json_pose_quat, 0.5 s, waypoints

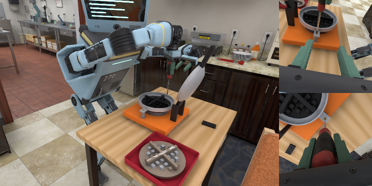R 458 90 233, 3 4 -100, -82 58 0, 32. L 446 264 209, -8 -92 -38, -100 8 0, 49. Base. Camera 873 -753 520, -54 73 -42, 79 61 5
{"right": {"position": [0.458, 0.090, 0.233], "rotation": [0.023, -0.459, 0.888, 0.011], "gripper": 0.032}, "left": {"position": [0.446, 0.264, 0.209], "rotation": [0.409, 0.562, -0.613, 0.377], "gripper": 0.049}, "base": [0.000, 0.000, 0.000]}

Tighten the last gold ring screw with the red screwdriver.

{"right": {"position": [0.459, 0.088, 0.228], "rotation": [0.021, 0.087, 0.996, -0.001], "gripper": 0.000}, "left": {"rotation": [0.407, 0.565, -0.610, 0.378]}}
